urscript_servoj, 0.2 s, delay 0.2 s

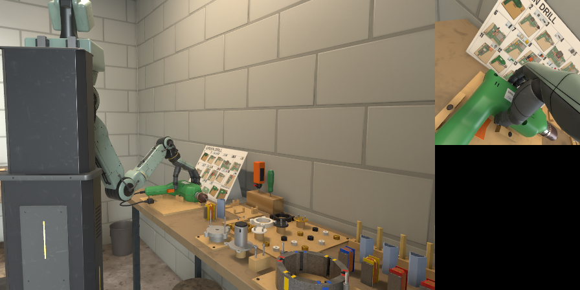R joints 32 22 103 -16 -93 21, 568 -359 67, -2 0 -100, 51 -86 -1, 82, tips 19 5 149, 26 106 150, 5 107 150, -16 106 145. Torso joints 644. Base. Camera -1029 -437 431, 99 -6 -9, -6 -100 1
servoj([0.5667, 0.3921, 1.8008, -0.2842, -1.6147, 0.3629])
rq_move(73)
set_thumb([0.019, 0.005, 0.149])
set_index([0.026, 0.106, 0.150])
set_middle([0.005, 0.107, 0.150])
set_ring([-0.016, 0.106, 0.145])
set_torso([0.644])
set_base([0.000, 0.000, 0.0000])

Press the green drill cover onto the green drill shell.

servoj([0.5684, 0.3772, 1.7672, -0.2829, -1.5714, 0.3747])
rq_move(105)
set_thumb([0.021, 0.057, 0.139])
set_index([0.026, 0.076, 0.147])
set_middle([0.006, 0.090, 0.148])
set_ring([-0.015, 0.098, 0.145])
set_base([0.000, 0.000, 0.0002])
